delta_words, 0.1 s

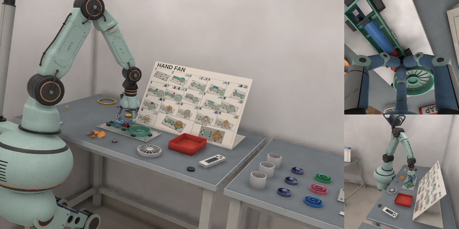R -152 618 1711, 0 100 1, 100 0 0, 7, tips 0 -12 132, 11 6 132, -10 5 132. Base. Camera 646, 3 30 95, 100 -9 0

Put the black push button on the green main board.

R right 0 close 3t500501500i499499500m500499500 B500500500
